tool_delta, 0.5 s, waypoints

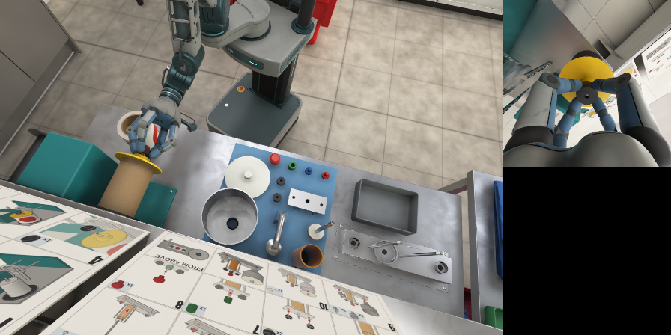R -271 615 290, -27 0 -96, -1 -100 0, 31, tips 0 -25 156, 25 0 157, 0 25 156, -25 0 157. Base. Camera 850, 2 93 37, 100 -2 0

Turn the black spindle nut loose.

R500500499500500373486t500527484i459500470m500458469r543500468 B500500500
